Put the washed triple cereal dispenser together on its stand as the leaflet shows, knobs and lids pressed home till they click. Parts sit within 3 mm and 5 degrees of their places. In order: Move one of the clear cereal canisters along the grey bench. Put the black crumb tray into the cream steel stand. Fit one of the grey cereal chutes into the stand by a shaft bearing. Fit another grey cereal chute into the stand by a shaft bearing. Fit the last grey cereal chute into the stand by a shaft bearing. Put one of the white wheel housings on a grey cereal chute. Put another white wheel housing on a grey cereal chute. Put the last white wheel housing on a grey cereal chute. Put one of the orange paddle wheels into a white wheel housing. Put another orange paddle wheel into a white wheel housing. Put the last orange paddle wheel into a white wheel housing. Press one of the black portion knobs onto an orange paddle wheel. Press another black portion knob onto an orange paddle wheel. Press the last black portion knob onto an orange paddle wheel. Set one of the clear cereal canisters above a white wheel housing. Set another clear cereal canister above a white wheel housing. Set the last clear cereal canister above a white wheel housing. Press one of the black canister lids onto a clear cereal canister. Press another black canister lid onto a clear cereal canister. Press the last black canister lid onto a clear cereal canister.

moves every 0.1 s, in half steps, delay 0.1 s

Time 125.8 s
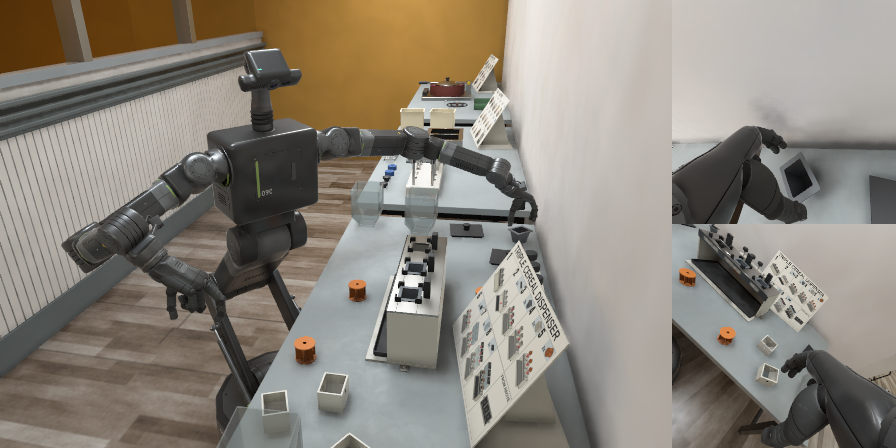C523 R423639472501600500600499493080t515499624i523595625m507595625r490541567l479539560e350622521 L658680670501600500407501463081t515501625i524405626m506405625r490459566l478461559e562610685

hold
L500496500
L500496500
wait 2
L499506502500496500500
L498514503501494498500
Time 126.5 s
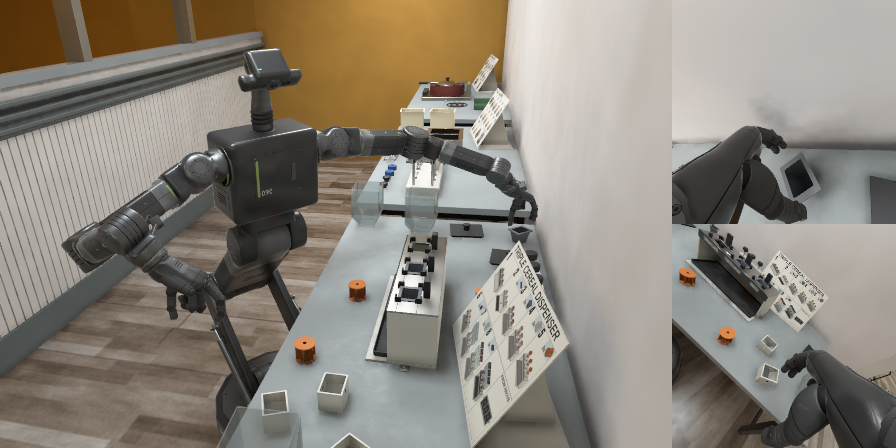C523 R423639472501600500600499493080t515499624i523595625m507595625r490541567l479539560e350622521 L658680670501600500407501463081t515501625i524405626m506405625r490459566l478461559e562610685

L498528503
L499536502502498501500
L500534500
L500524497
L498512499
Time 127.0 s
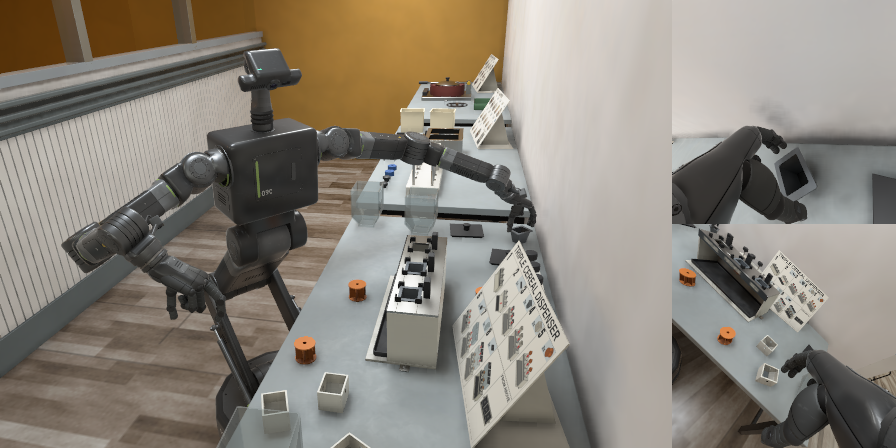C523 R423639472501600500600499493080t515499624i523595625m507595625r490541567l479539560e350622521 L658688671501600501408501460081t515501625i524405626m506405625r490459566l478461559e563616682

hold
hold
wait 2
Lt500497500i500504500m500505500
hold
Li500504500m500505500
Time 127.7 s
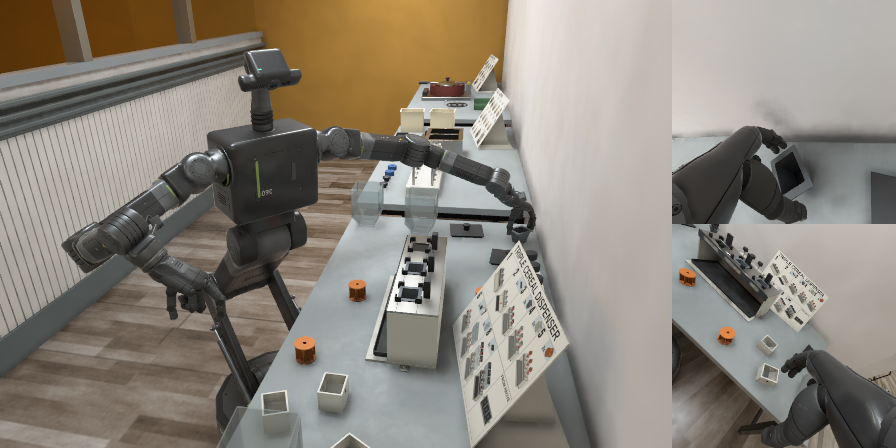C523 R423639472501600500600499493080t515499624i523595625m507595625r490541567l479539560e350622521 L658689671501600501408502460077t515499625i523407626m506408625r490459566l478461559e563616682

Lt500497500i500504500m500505500
Li500504500m500505500
Lt500497500i500504500m500505500
Li500504500m500505500
Lt500497500i500504500m500505500
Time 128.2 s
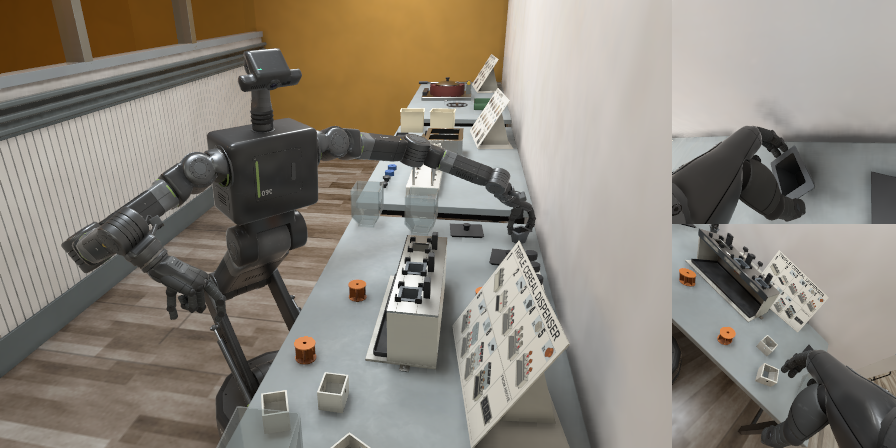C523 R423639472501600500600499493080t515499624i523595625m507595625r490541567l479539560e350622521 L658689671501600501408502460067t515496625i523414626m506415625r490459566l478461559e563616682

Lt500502500i500504500m500499500
Li500499500m500501500
Lt500496500i500501500m500502499
Lt500492500i500503500m500505499r500500497l501500497
hold
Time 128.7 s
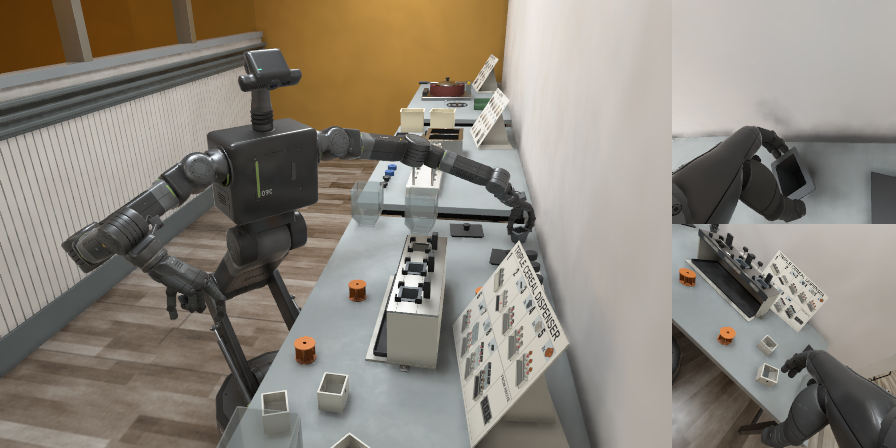C523 R423639472501600500600499493080t515499624i523595625m507595625r490541567l479539560e350622521 L658689671501600501408502460066t515497625i524415626m506416625r490459566l478461559e563616682

Lr500500497
Lr500500497l501499498
Ll501499498
Lr500500497l500499498
L500494500
L500480500r500499498l500499498
L498460499
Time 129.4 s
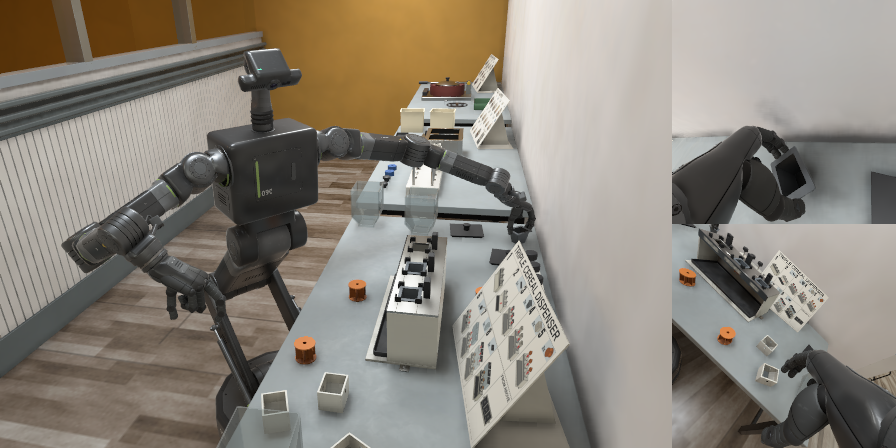C523 R423639472501600500600499493080t515499624i523595625m507595625r490541567l479539560e350622521 L658689671501600501408502460064t515496625i524416626m506417625r490460560l479460554e563616682

L489430494500504500500
L476406489498510499500i500503500r500499498
L451400482498518499500
L427410471500526500500
L412422468500532503500
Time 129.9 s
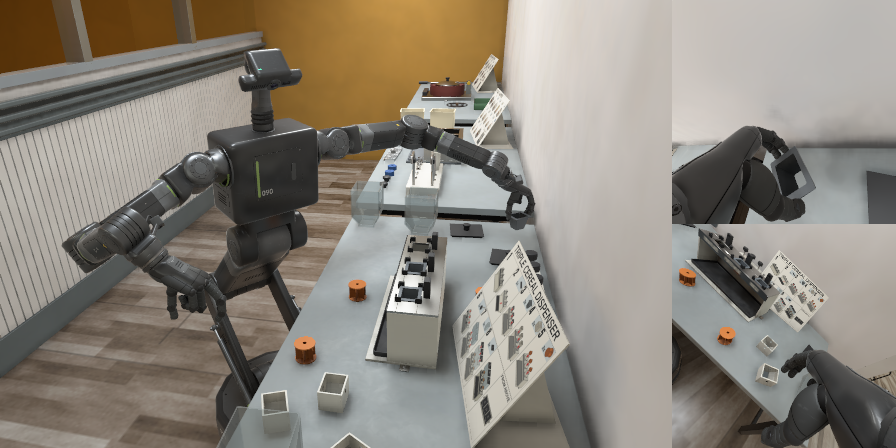C523 R423639472501600499600499493080t515499624i523595625m507595625r490541567l479539560e350622521 L652670668503600501405503468064t515496625i524416626m506417625r490458557l479459552e559588691

L408424467500534503500
L408428467499534502500
L407430464499534502500
L405436460499538502500
L406444456500540503500
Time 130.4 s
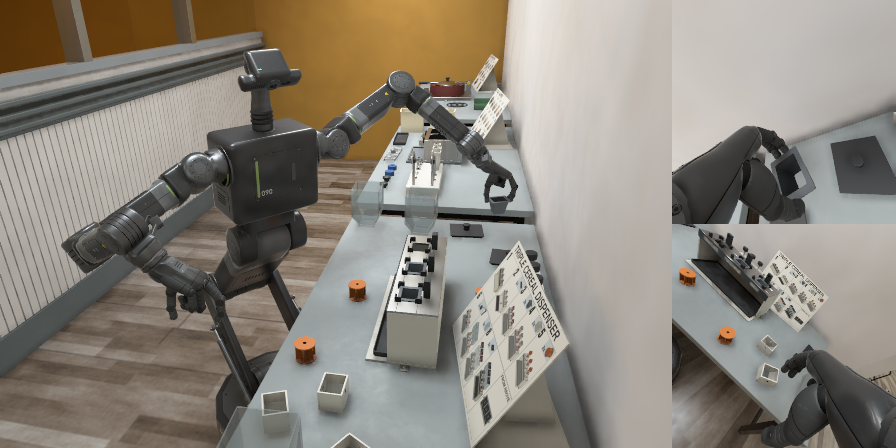C523 R423639472501600500600499493080t515499624i523595625m507595625r490541567l479539560e350622521 L629652659503600501400503497064t515496625i524416626m506417625r490458557l479459552e546559694

L410454454500540503500
L417462451499542502500
L421472449499542502500
L424478449499542502500
L426484448499542502500
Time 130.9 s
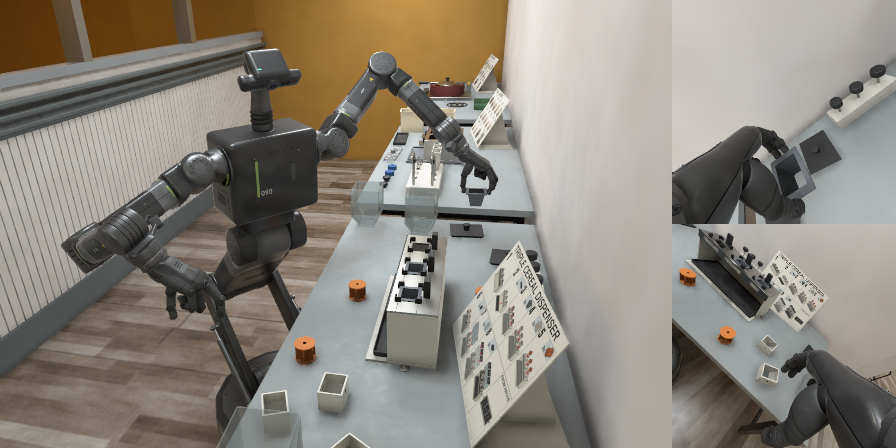C523 R423639472501600500600499493080t515499624i523595625m507595625r490541567l479539560e350622521 L608641647502600500405502532064t515496625i524416626m506417625r490458557l479459552e533548696

L430490446499542502500e477496515
L432496445499542502500e484516528
L435498447499542502500e490520527
L435498447500542500500e493518520
L436500445500540500500
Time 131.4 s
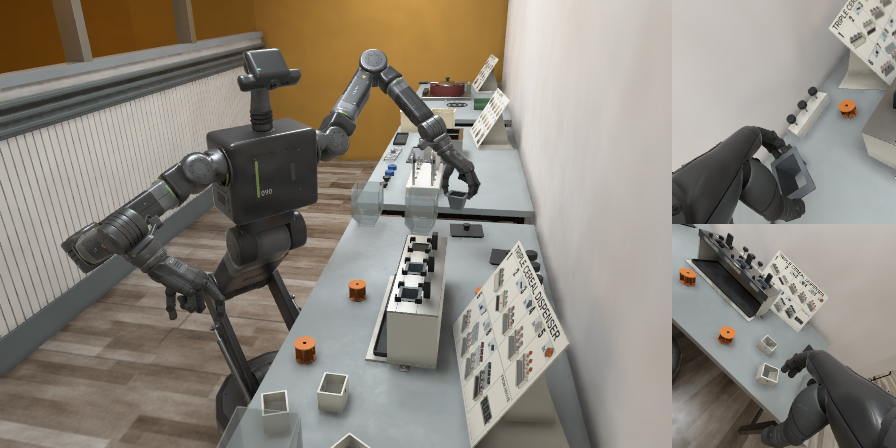C523 R423639472501600500600499493080t515499624i523595625m507595625r490541567l479539560e350622521 L592640635502600499421502561064t515496625i524416626m506417625r490458557l479459552e529548699

L436500445499540502500
L439500445499540502500
L442500445500542500500
L445500447500540500500
L447500444499542502500
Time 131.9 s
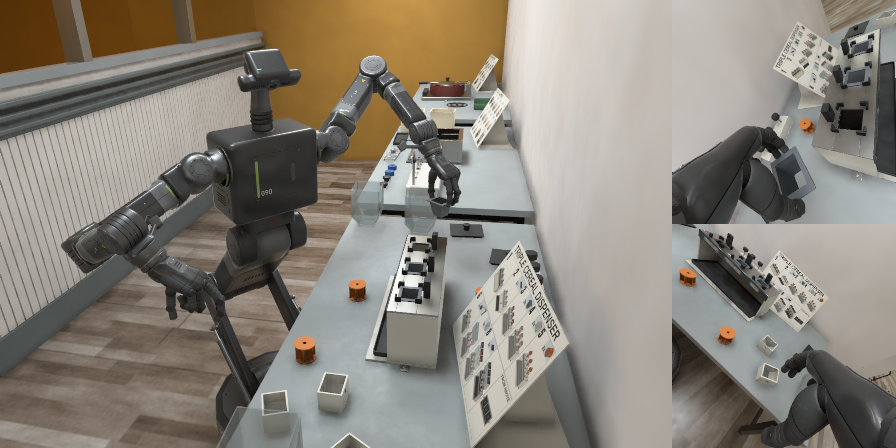C523 R423639472501600500600499493080t515499624i523595625m507595625r490541567l479539560e350622521 L576640622502600499448502585064t515496625i524416626m506417625r490458557l479459552e531554703

L452500444499540502500
L454500441502542501500
L459500440500540500500
L466500438499540502500
L472500437499540502500
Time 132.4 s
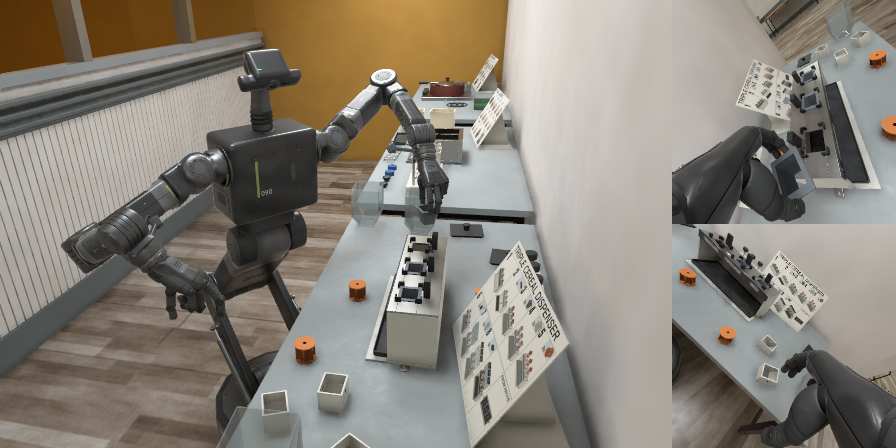C523 R423639472501600499600499493080t515499624i523595625m507595625r490541567l479539560e350622521 L563640607501600499482502598064t515496625i524416626m506417625r490458557l479459552e541566703

L476502438500540500500
L478510439500540500500
L482534444500536500500
L486556455499528502500
L491558471500518500500
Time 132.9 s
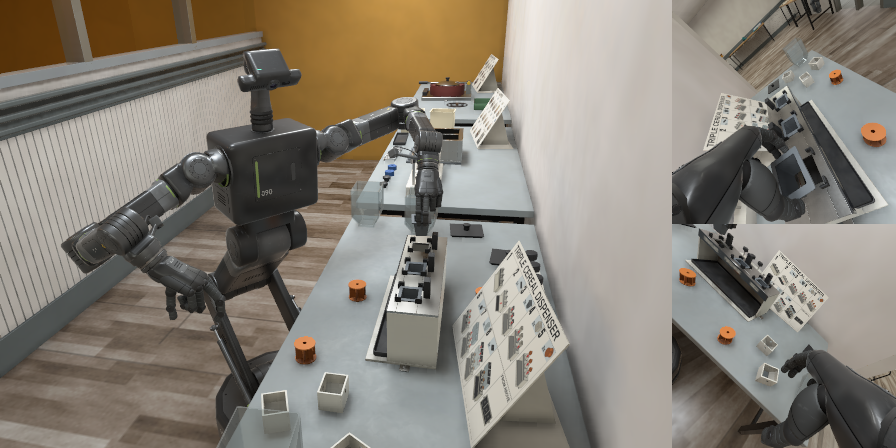C523 R423639472501600500600499493080t515499624i523595625m507595625r490541567l479539560e350622521 L557643592500600498516502599064t515496625i524416626m506417625r490458557l479459552e558589693

L496546489
L498524499
hold
L500500500
hold
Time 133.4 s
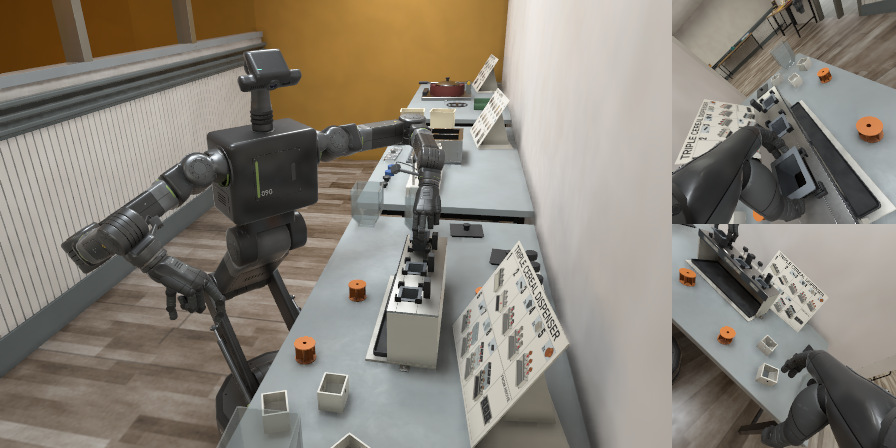C523 R423639472501600500600499493080t515499624i523595625m507595625r490541567l479539560e350622521 L556652588500600498524502597064t515496625i524416626m506417625r490458557l479459552e561599689

hold
L502498501
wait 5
L500500500
Lt501493500i499503500m500504500
hold
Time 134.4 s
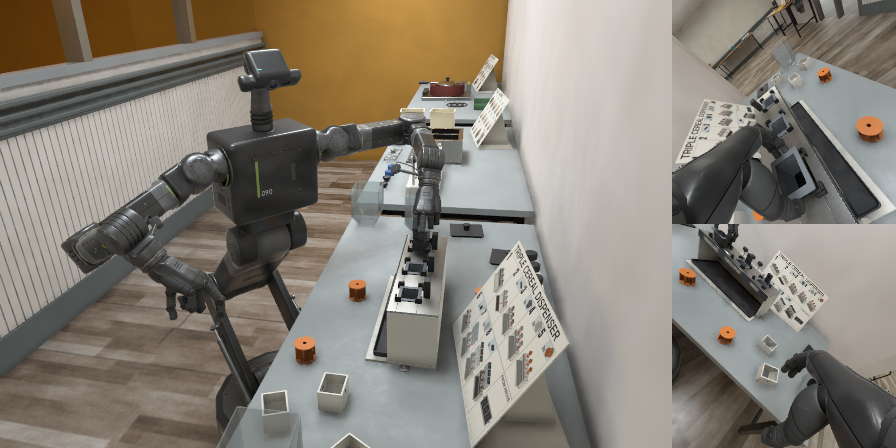C523 R423639472501600500600499493080t515499624i523595625m507595625r490541567l479539560e350622521 L556652588500600498524502597064t515496625i524416626m506417625r490458557l479459552e561599689

hold
L503502500
L501502498500502503500
L501504498
L501504498
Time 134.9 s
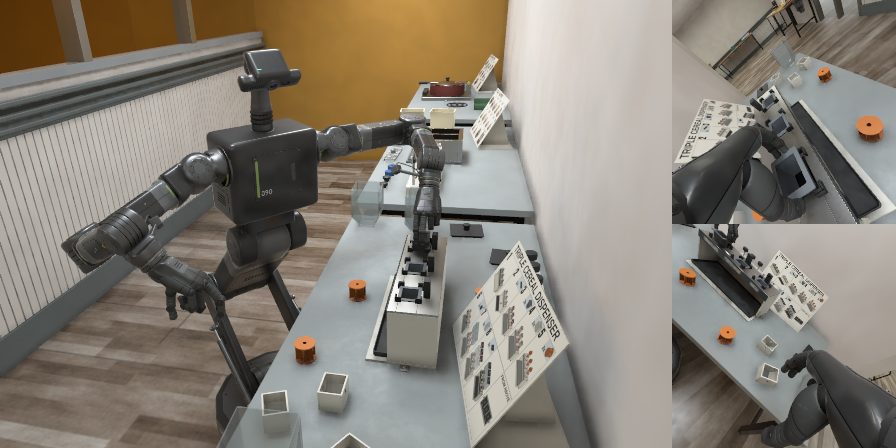C523 R423639472501600500600499493080t515499624i523595625m507595625r490541567l479539560e350622521 L556653588499600499525502597064t516496624i523416626m506417625r490458557l479459552e562599689

L501506498
L500508500
L500512500
L500516500
L500518500
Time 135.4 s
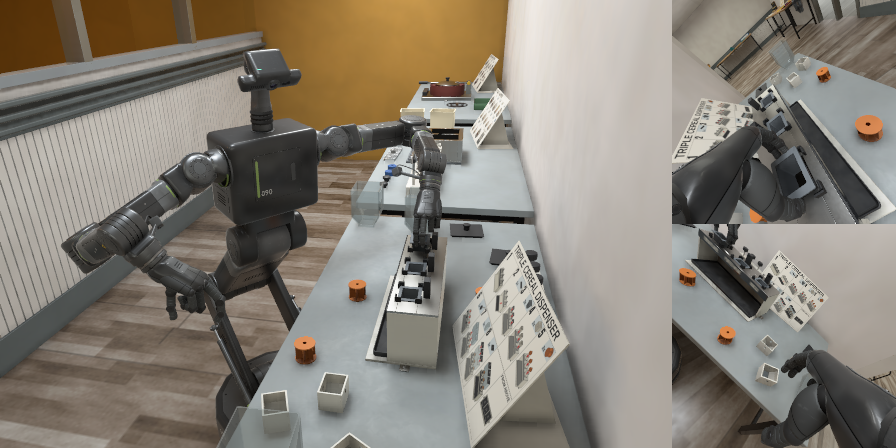C523 R423639472501600500600499493080t515499624i523595625m507595625r490541567l479539560e350622521 L556655588499600499525502597064t516496624i523416626m506417625r490458557l479459552e562600688

L500516500t499493500
L502514501
L502510501
L500506500
L502504501502500501500
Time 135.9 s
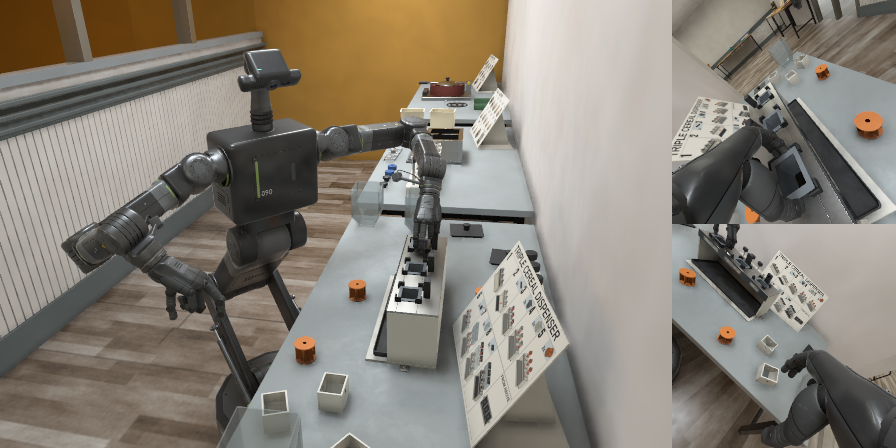C523 R423639472501600500600499493080t515499624i523595625m507595625r490541567l479539560e350622521 L556659588499600498525502597064t515496624i523416626m506417625r490458557l479459552e562602688

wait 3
Lt500497500i500502500m500502500
Lt499500500i500501500m500501500
Lt500501500i500499500m500499500
Lt500501500i500498500m500498500
Lt500502500i500497500m500497500
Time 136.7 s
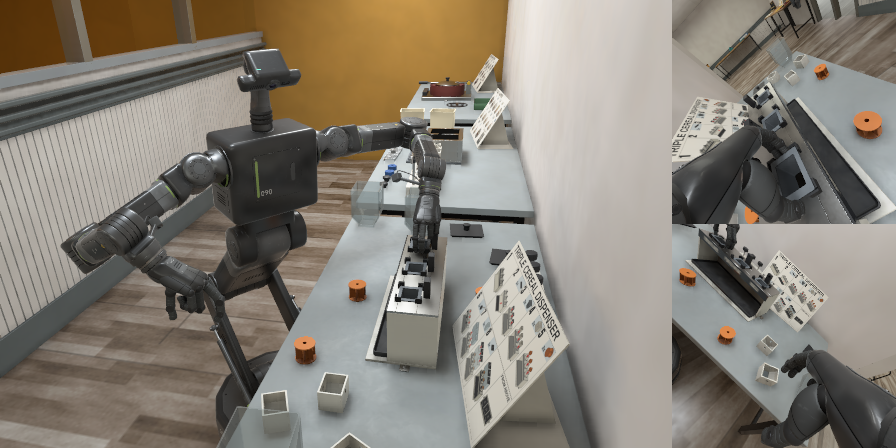C523 R423639472501600500600499493080t515499624i523595625m507595625r490541567l479539560e350622521 L556659588499600499526501597066t514497624i523416626m506416626r490458557l479459552e562602688

Lt500503500i500497500m500497500
Lt500505500i500492500m500491500r500502503l500501502
Lt500502500r500501505l501502503
Lr500501505l500501505
Lr500501505l500501504
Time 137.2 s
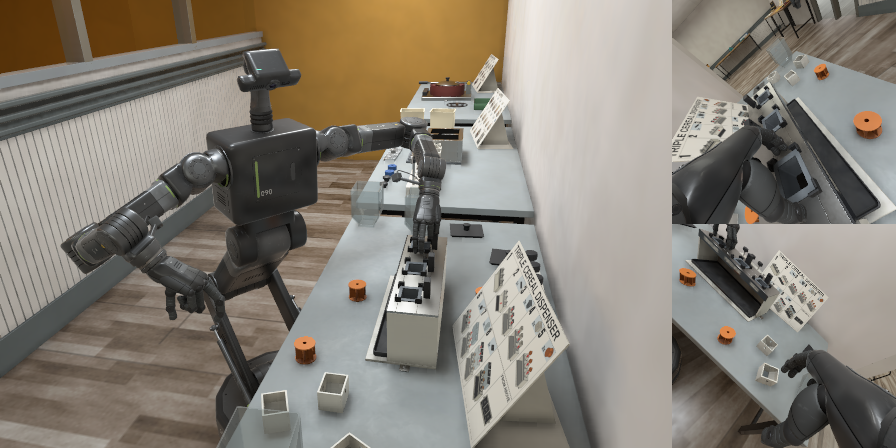C523 R423639472501600500600499493080t515499624i523595625m507595625r490541567l479539560e350622521 L556659588499600499525502597080t514502624i523407626m506406626r490459560l479461555e562602688

Lt501499500r500500506l500500503
Lr499500507
Lr499500507l500500502
Lr499499506
Lr500499504
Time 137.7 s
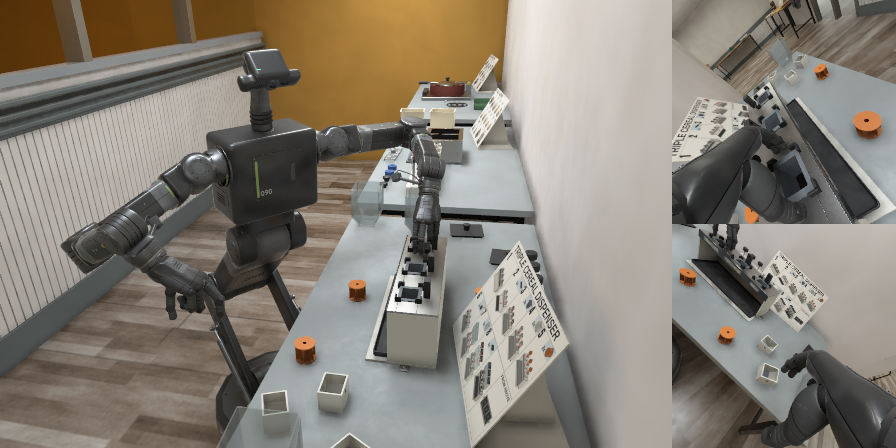C523 R423639472501600500600499493080t515499624i523595625m507595625r490541567l479539560e350622521 L556659588499600499525502597079t515501624i523406626m506406626r490460568l479461559e562602688

L503500500
L503488500r500499502
L504472498
L504444498
L508422499r500500498
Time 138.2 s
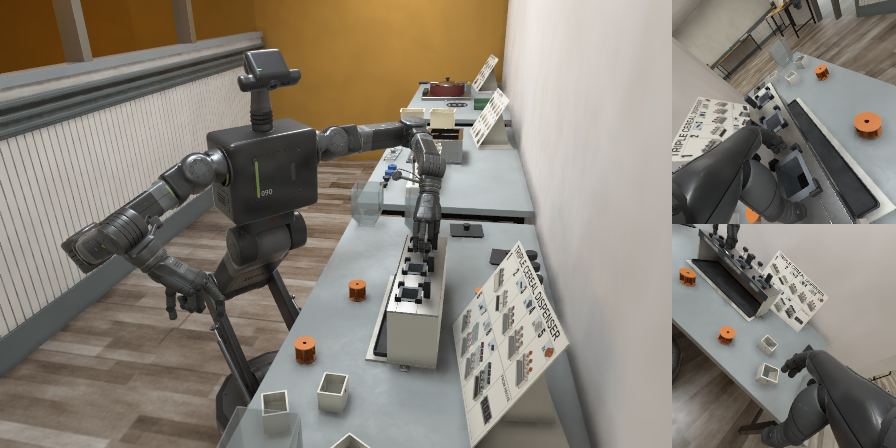C523 R423639472501600500600499493080t515499624i523595625m507595625r490541567l479539560e350622521 L556656588498600499525501597079t515500624i523406626m506406626r490459572l478461560e562601688

L532420501r500500497
L560436502
L586462501r500500498
L599478501r500500498
L599488501
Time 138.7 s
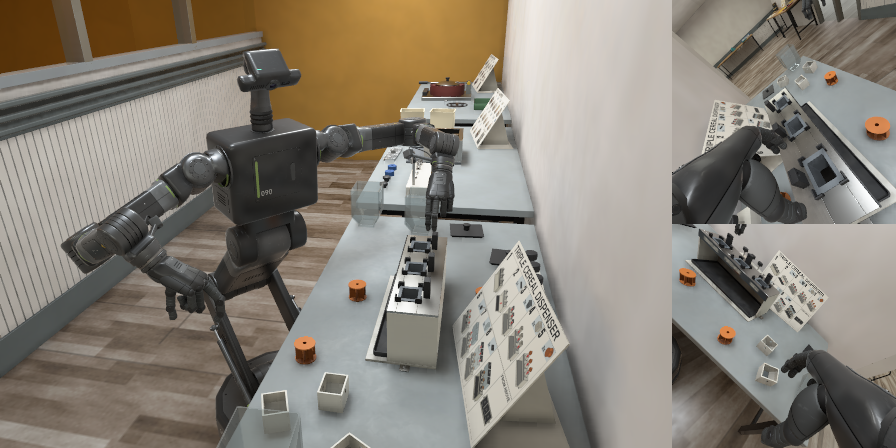C523 R423639472501600500600499493080t515499624i523595625m507595625r490541567l479539560e350622521 L569641588498600499525502597079t515500624i523406626m506406626r490459569l478461560e563604685

L589490501r500500498
L566492501
L542494501r501501499
L522496501
hold
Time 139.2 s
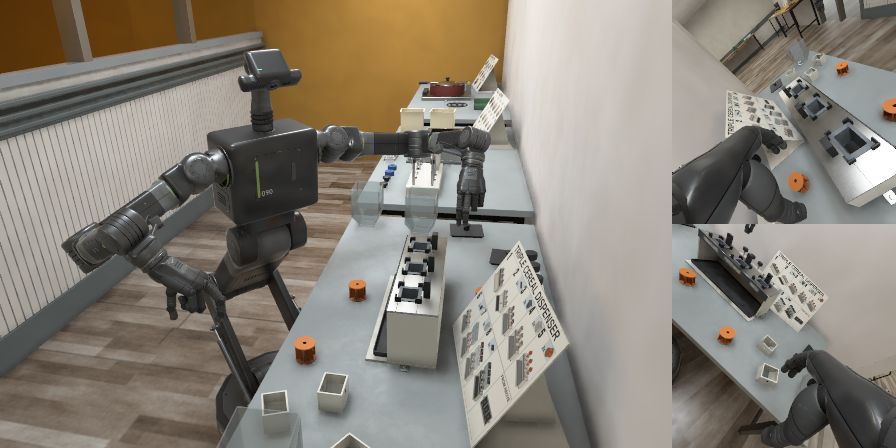C523 R423639472501600500600499493080t515499624i523595625m507595625r490541567l479539560e350622521 L587639588498600499525502597079t515500624i523406626m506406626r490460567l478461560e566610679

L500500500
hold
hold
B500500504
B500500516
B501500534
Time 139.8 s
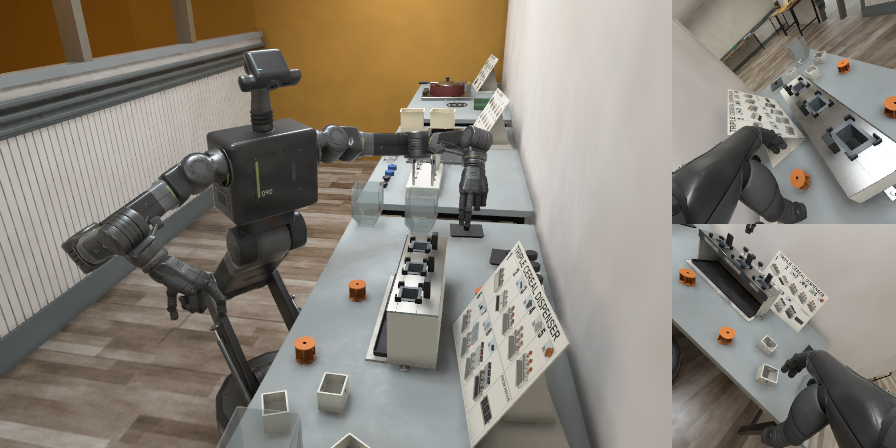C523 R426639471501600500600499495080t515499624i523595625m507595625r490541567l479539560e352622519 L588639591498600499523501597079t515500624i523406626m506406626r491460567l478461560e565611681

B502499549
B502499560
B502499566
B502499567
B501499561
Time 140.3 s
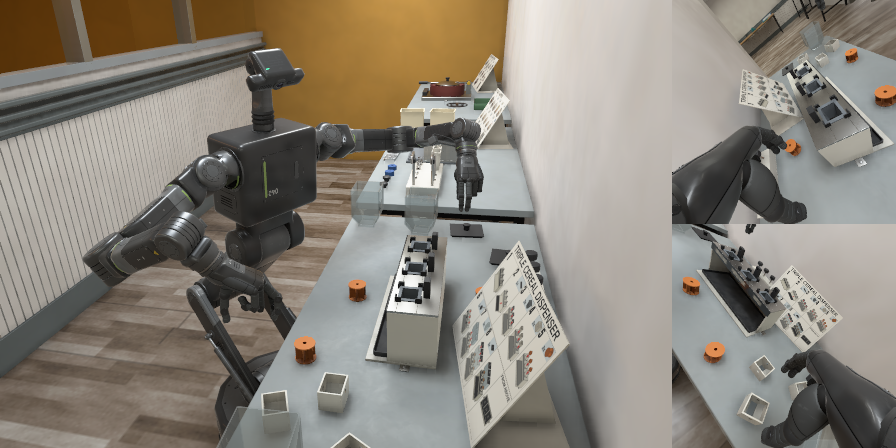C523 R455639470501600500599499515080t515499624i523595625m507595625r490541567l479539560e370622505 L591639619499600499504501600079t515500624i523406626m506406626r491460567l478461560e553610700

B501499550
B501499535
B501500518
hold
hold
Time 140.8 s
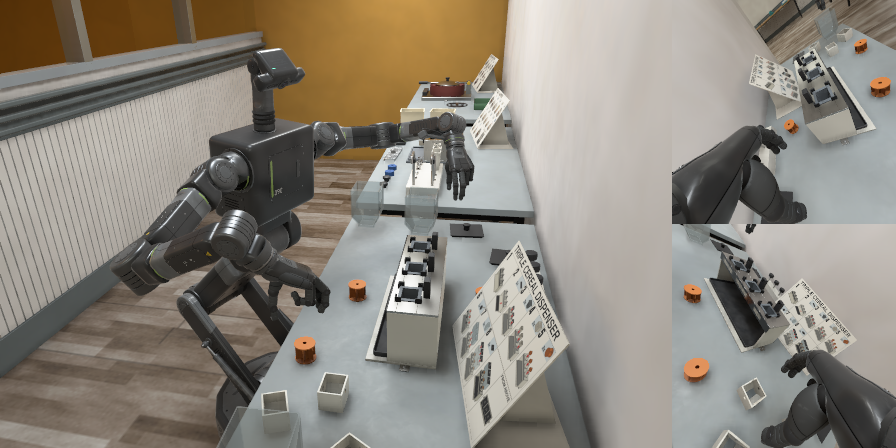C523 R475639473501600500596499528080t515499624i523595625m507595625r490541567l479539560e390622494 L589639639499600498490502600079t515500624i523406626m506406626r491460567l478461560e538610716

hold
R503504492500504500500
R507510483500512500500
R517522470500522500500
R522530459500530500500
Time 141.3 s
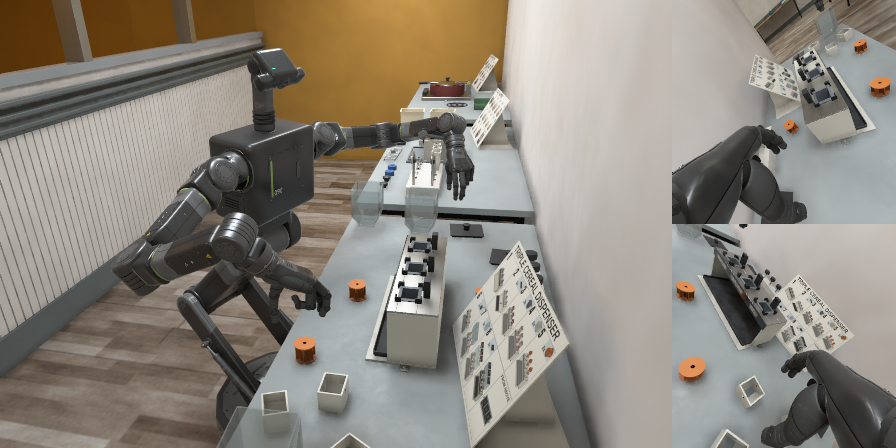C523 R477641470501600500598499520080t515499624i523595625m507595625r490541567l479539560e391623494 L589639638499600499491501600079t515500624i523406626m506406626r491460567l478461560e538610716

R527536450500534500500
R528536449500536500500
R528538449500538500500
R528538449498538499500
R528538446500540500500
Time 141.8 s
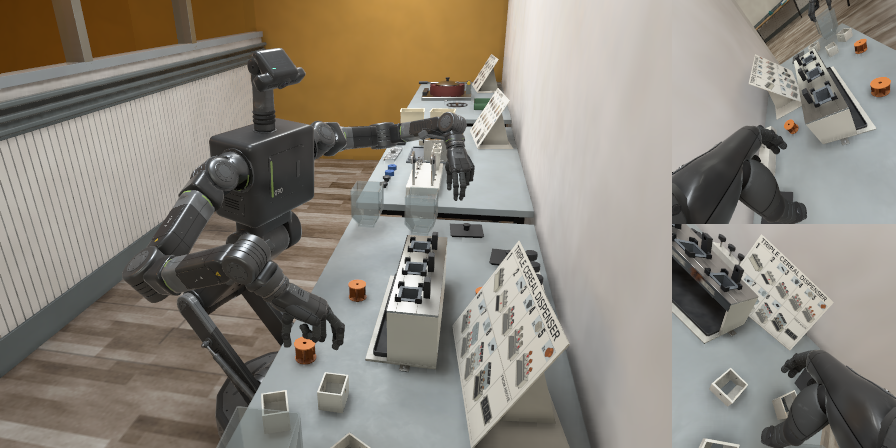C523 R483650458501600501600499492080t515499624i523595625m507595625r490541567l479539560e395627494 L590639638499600499491501600079t515500624i523406626m506406626r491460567l478461560e538610716

R528538446499540502500
R529536447497538500500
R528538449497538500500
R529538447500538500500
R529538447500538500500
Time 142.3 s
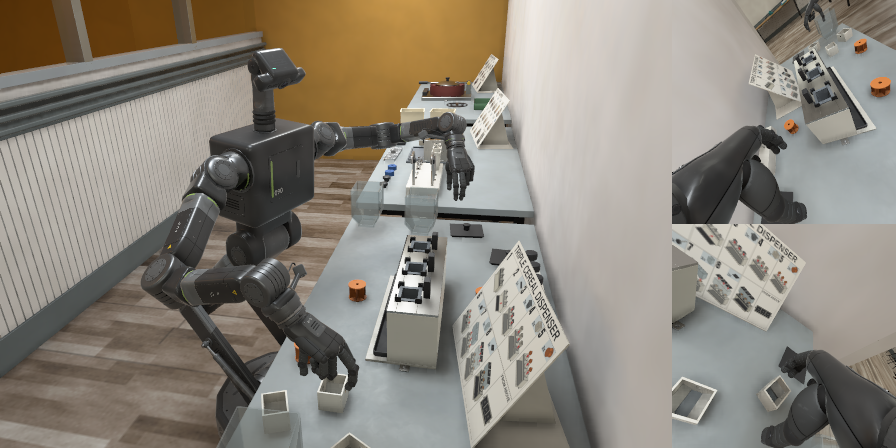C523 R491661443500600501590500456080t515499624i523595625m507595625r490541567l479539560e407632494 L590639638499600499491501600079t515500624i523406626m506406626r491460567l478461560e538610716

R529538447498538499500
R526542447497538500500
R524554453497534500500
R520564463500528500500
R512558477500518500500
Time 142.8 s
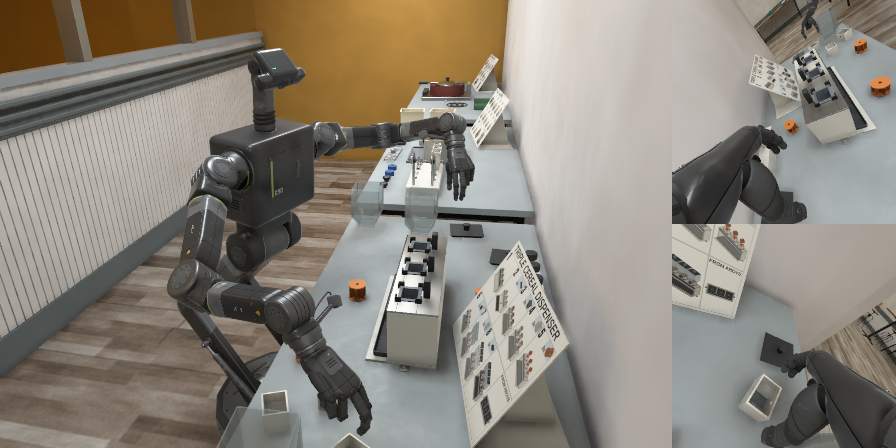C523 R498674431500600501573501431080t515499624i523595625m507595625r490541567l479539560e420636495 L590639638499600499491501600079t515500624i523406626m506406626r491460567l478461560e538610716

R504542488
R498522499
hold
hold
hold
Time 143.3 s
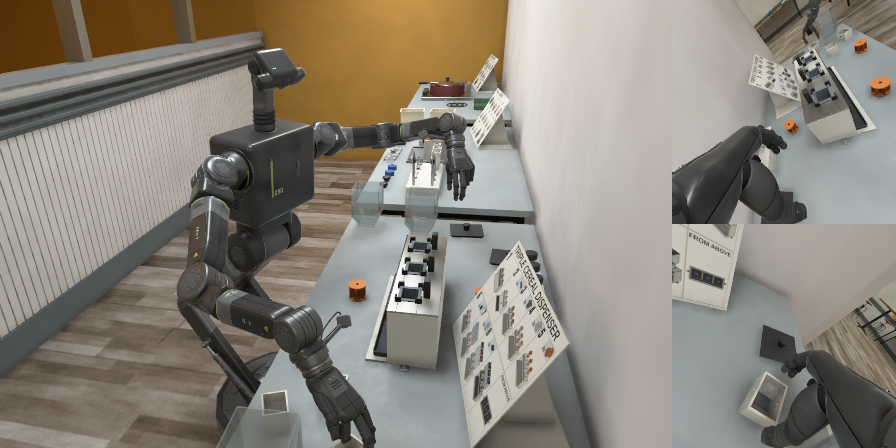C523 R499680430500600501570500429080t515499624i523595625m507595625r490541567l479539560e422638496 L590639638499600499491501600079t515500624i523406626m506406626r491460567l478461560e538610716

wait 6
R504506498
R509518494497500500500
R508532496
R504540498
R499540502
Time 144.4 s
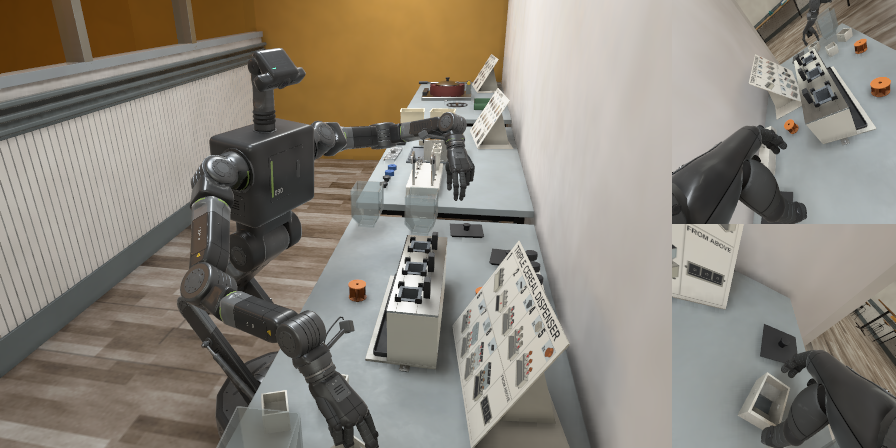C523 R501684429500600499570500429080t515499624i523595625m507595625r490541567l479539560e424639497 L590639638499600499491501600079t515500624i523406626m506406626r491460567l478461560e538610716

R497530500
R497516500
hold
hold
hold
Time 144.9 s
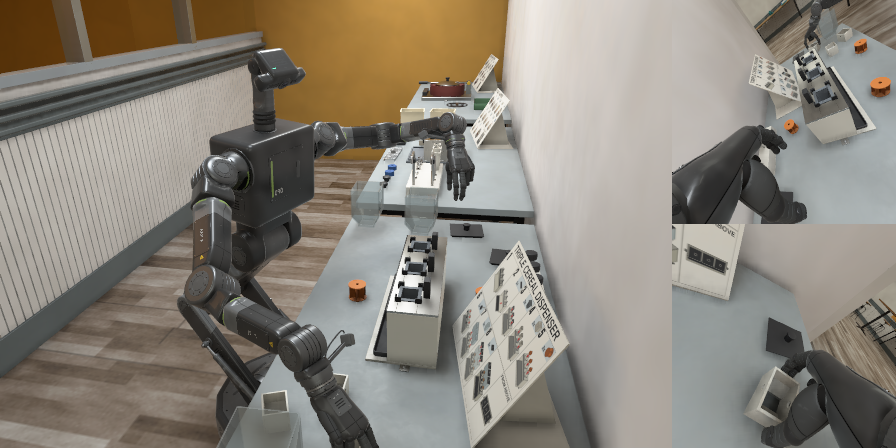C523 R500690429500600499570500429080t515499624i523595625m507595625r490541567l479539560e425641498 L590639638499600499491501600079t515500624i523406626m506406626r491460567l478461560e538610716

hold
Rt500505500i500495500m500495500
hold
Rt500505500i500495500m500495500
Rt500505500i500495500m500495500
Rt500505500i500495500m500495500
Rt500505500i500495500m500495500
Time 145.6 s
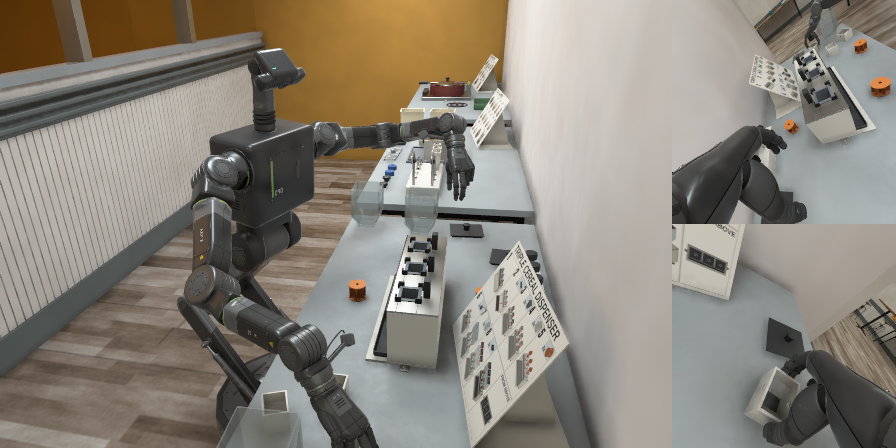C523 R500690429500600499570500429068t515505624i523588625m507589625r490541567l479539560e425641498 L590639638499600499491501600079t515500624i523406626m506406626r491460567l478461560e538610716

Rt500502500i500499500m500499500r500500499
Rt500508500i500497500m500497499r500500498l500500499
Rt500514500i500495500m500495499r500500497l500500497
Rt500516499i500493500m500493499r500500497
Rt501516499i499492500m499492499r500500497l501500497
Rr500500497
Rr500500497l501501498
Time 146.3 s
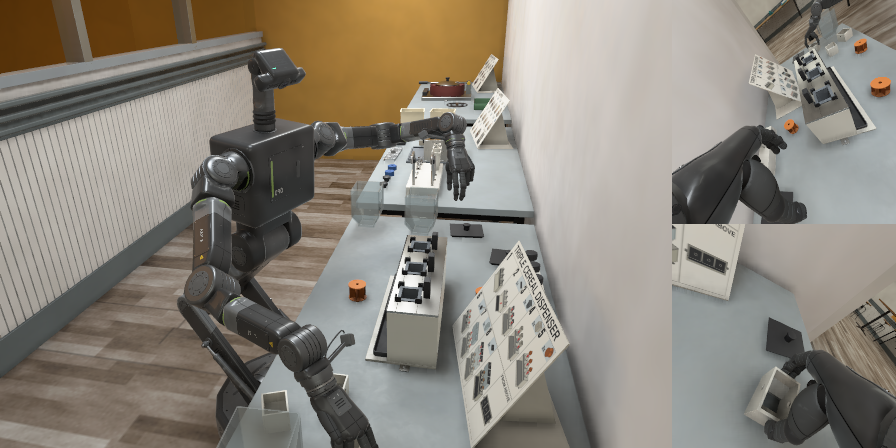C523 R500690429500600499570500429063t515508624i524586625m507586625r490540563l479539557e425641498 L590639638499600499491501600079t515500624i523406626m506406626r491460567l478461560e538610716

Rm500492499r500500497l500500498
hold
R499494502r500501497l500500498
R499482502
R499462502501498498500
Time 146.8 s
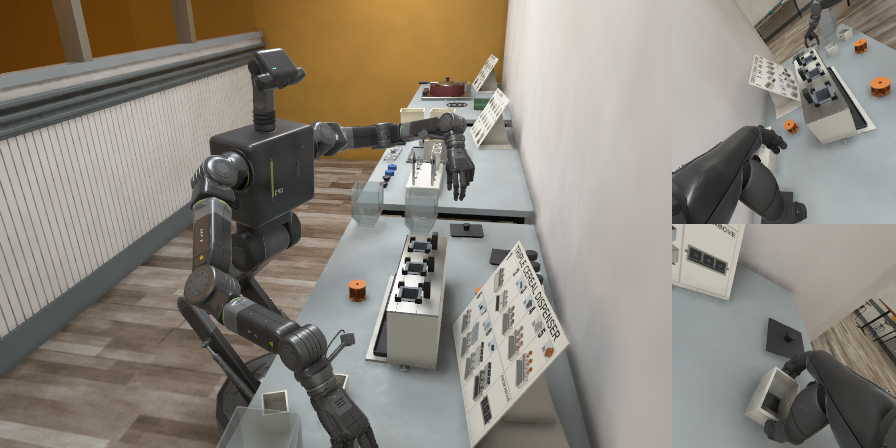C523 R501689429500600499570500429063t515508624i523586625m506586625r490541558l479540553e425640498 L590639638499600499491501600079t515500624i523406626m506406626r491460567l478461560e538610716

R500434510501496498500r500501498l500501498
R503412527500490500500
R505410554500480500500
R507422578500472500500t500515499r499501499l500501499
R510434592500468500500
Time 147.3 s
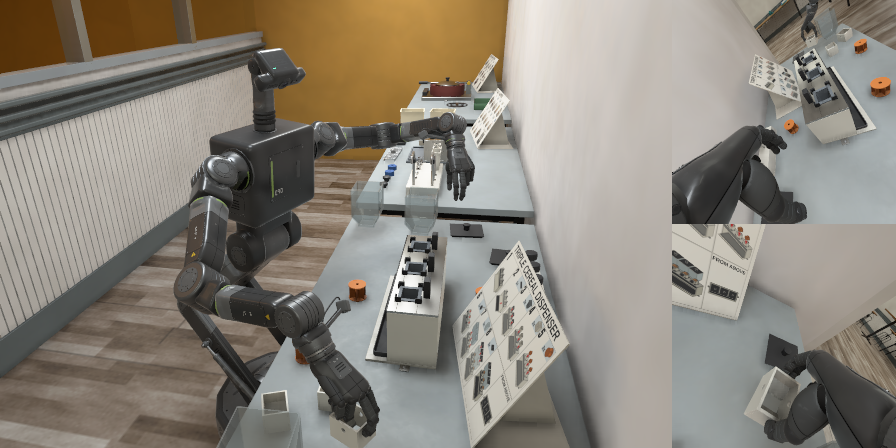C523 R502672436500600499577499436063t515508624i523586625m506586625r490542556l478541551e421637496 L590639638499600499491501600079t515500624i523406626m506406626r491460567l478461560e538610716

R510438597502464501500
R512438598502464501500
R514438599503464500500e483484493
R512438598503464500500
R511438600503462500500
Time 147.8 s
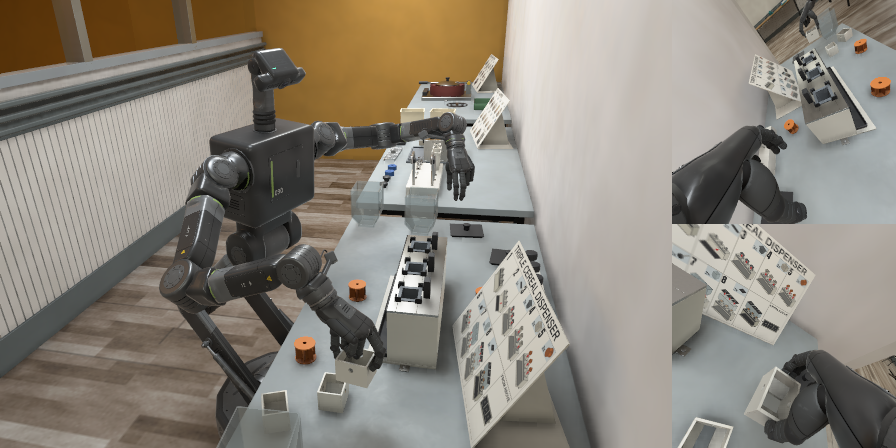C523 R505657460500600499592500462063t515508624i523586625m506586625r490543556l478542550e413635495 L590639638499600499491501600079t515500624i523406626m506406626r491460567l478461560e538610716

R512438598500464500500
R514438599500464500500
R514438599503464500500
R512440598503464500500
R515442598502464501500
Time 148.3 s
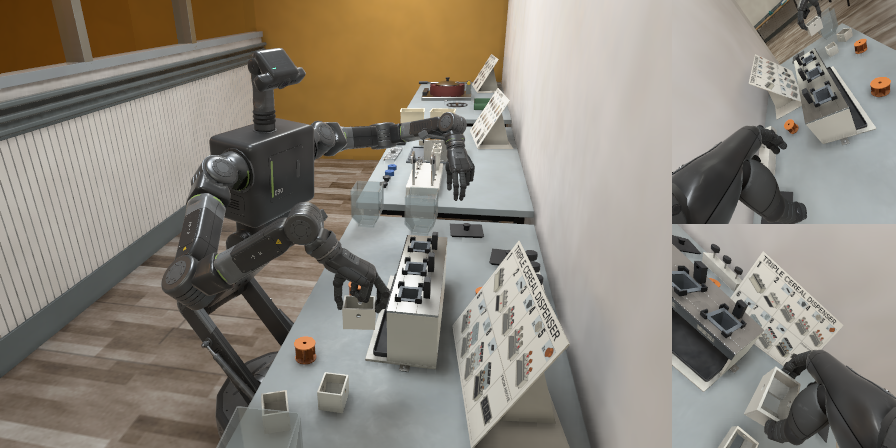C523 R508642485500600499600500492063t515508624i523586625m506586625r490543556l478542550e416632493 L590639638499600499491501600079t515500624i523406626m506406626r491460567l478461560e538610716

R520444601502462501500
R524452602503462500500
R529460603501460498500
R534470602500460500500
R537476602500460500500
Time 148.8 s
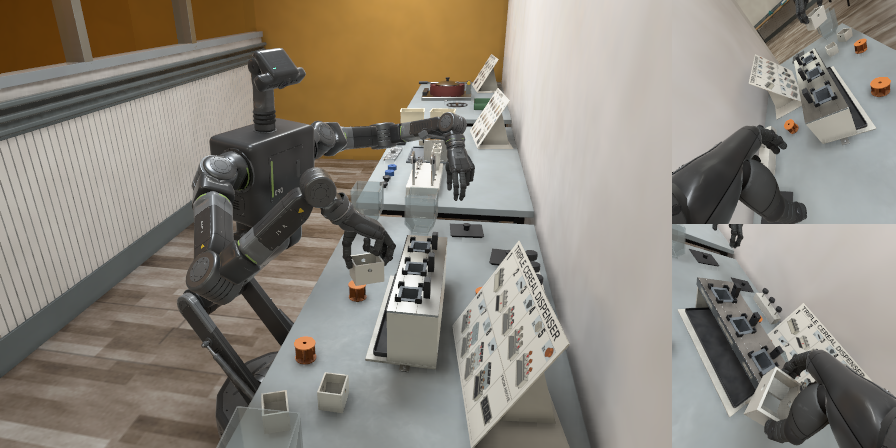C523 R514630514500600499596500529063t515508624i523586625m506586625r490543556l478542550e433630494 L590639638499600499491501600079t515500624i523406626m506406626r491460567l478461560e538610716

R544484602503460500500
R548492600503460500500
R552500598500462500500
R553506596500462500500
R555508598501460498500
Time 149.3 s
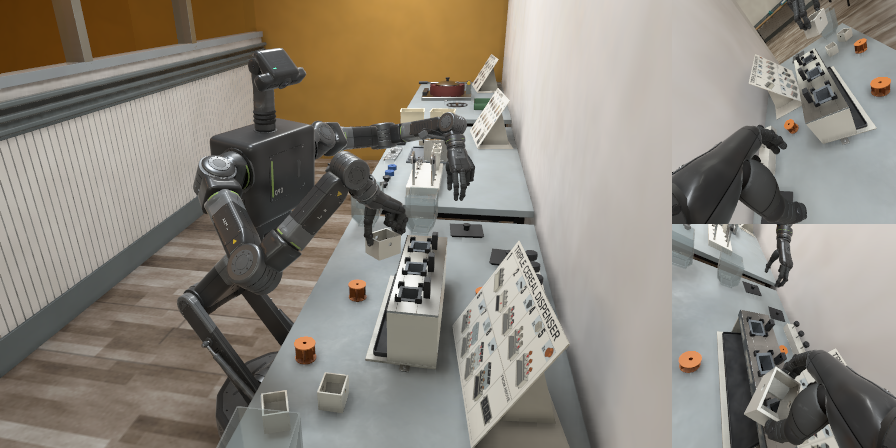C523 R526628537500600499582501558063t515508624i523586625m506586625r490543556l478542550e450629499 L590639639499600499491501600079t515500624i523406626m506406626r491460567l478461560e538610716

R555508598501460498500
R555508598501460498500
R556508596501462498500e574480552
R555508598501462498500e569468551
R555508598501462498500
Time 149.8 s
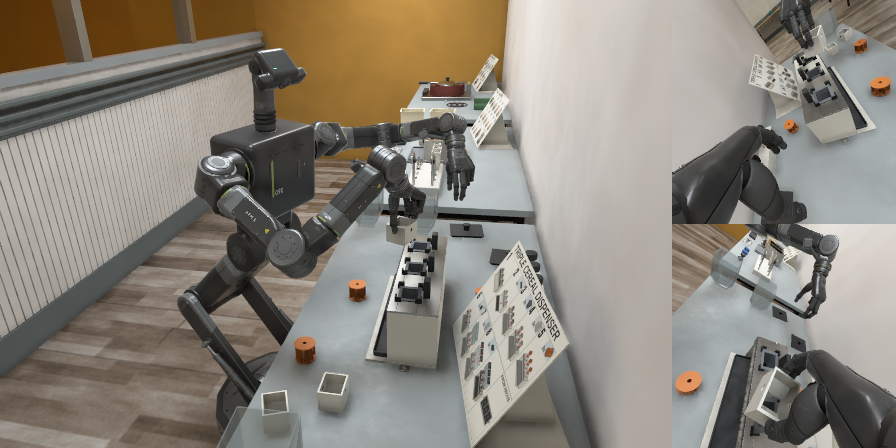C523 R541631563500600500557500582063t515508624i523586625m506586625r490543556l478542550e470627512 L590639639499600499491501600079t515500624i523406626m506406626r491460567l478461560e538610716

R556508596501460498500
R554514595500462500500e565466573
R544532579500468497500e546462552
R532550558500476497500e527468530
R516552529501486498500e510482510
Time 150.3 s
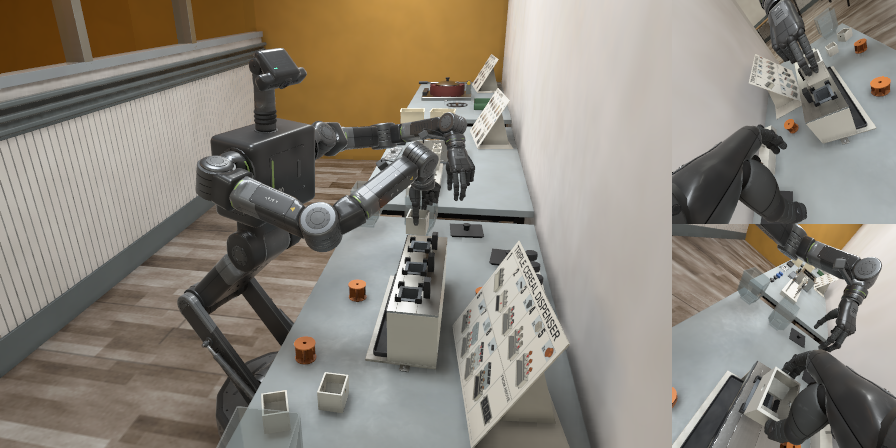C523 R555639587500600500526501597063t515508624i523586625m506586625r490543556l478542550e487616530 L590639639499600498491501600079t515500624i523406626m506406626r491460567l478461560e538610716

R504542508e502492497
R498524499e496498492
hold
hold
hold
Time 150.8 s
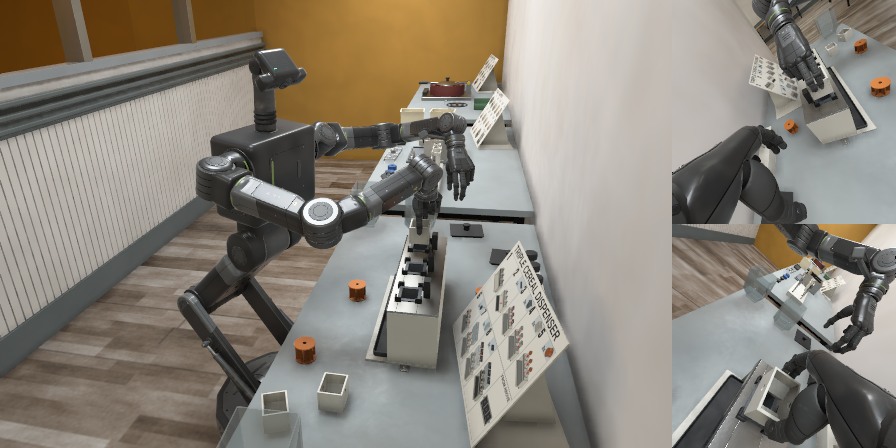C523 R556645588500600500524500597063t515508624i523586625m506586625r490543556l478542550e487615529 L590639638499600499491501600079t515500624i523406626m506406626r491460567l478461560e538611716

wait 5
R496496499
hold
hold
hold
R498498499
R498500499e501490498
R500502500e501486498
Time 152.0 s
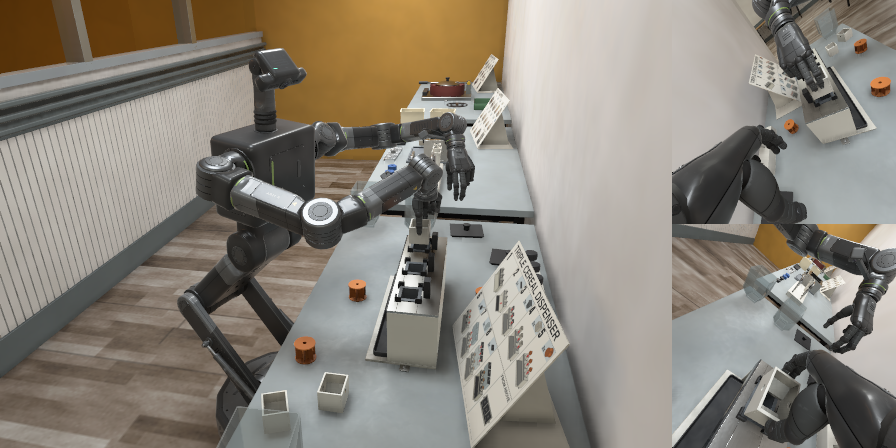C523 R556645588500600500524500597063t515508624i523586625m506586625r490543556l478542550e487615529 L590639638499600498491501600079t515500624i523406626m506406626r491460567l478461560e538611716

R500502500e501488498
R497506500e500496500
R498510499
R497514498
R496518499
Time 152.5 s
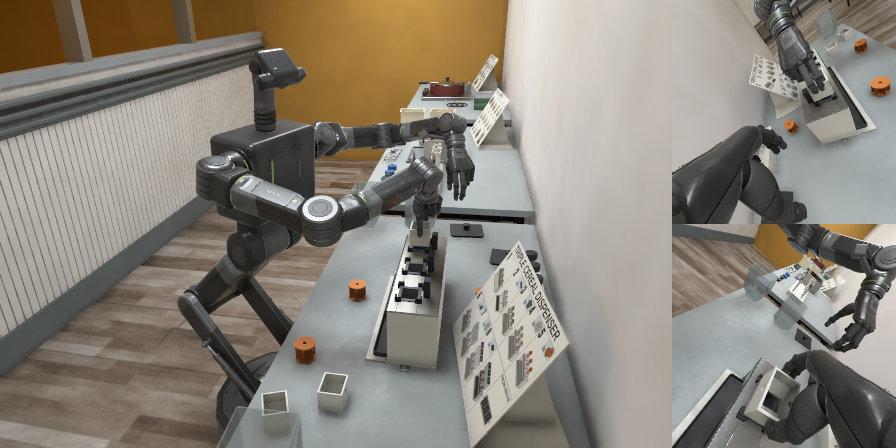C523 R556648588500600500524500597063t515508624i523586625m506586625r490543556l478542550e487614528 L590639638499600498491501600079t515500624i523406626m506406626r491460567l478461560e538610716

R496516499
R497510500
R498504499
hold
hold
